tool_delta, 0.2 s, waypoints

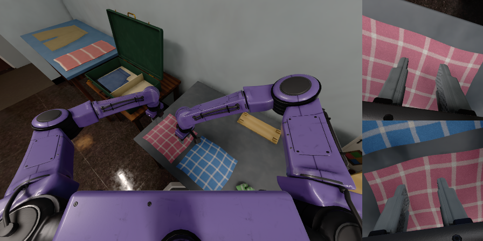R 19 624 281, 0 100 0, -68 0 -73, 40. L -141 620 401, 0 100 0, 55 0 84, 40. Base. Head 0 57. Camera 709, 0 84 54, 100 0 0

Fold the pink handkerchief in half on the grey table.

R501510504499499498497 L506508508500500516500 B500500500 E500495
